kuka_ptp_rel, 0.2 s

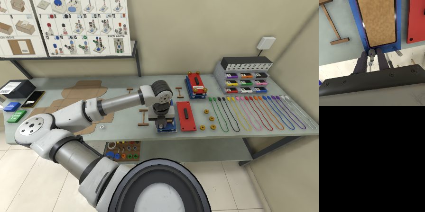R joints -69 90 87 139 88 92 107, 556 -6 65, 0 0 -100, 4 -100 0, 27. Torso joints 591. Base. Head 0 50. Camera 247 0 578, 64 0 -77, 0 -100 0

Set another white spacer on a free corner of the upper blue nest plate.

GRIP(27.7)
